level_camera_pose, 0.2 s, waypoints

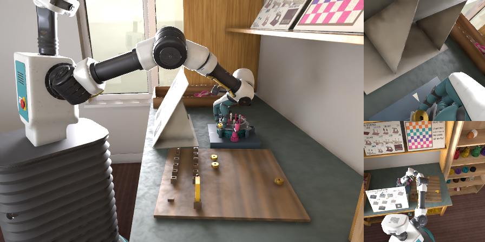R 154 386 1015, 0 100 0, -43 0 90, 10, tips 12 29 124, 16 63 126, 7 45 63, -10 43 56, -22 42 51. Base. Camera 477, -1 34 94, 100 2 0
R538597504500600500457500590010t500500500i500500500m500500500r500500500l500500500 B500500500

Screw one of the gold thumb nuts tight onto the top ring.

R538597504500600500451500587000l501499501
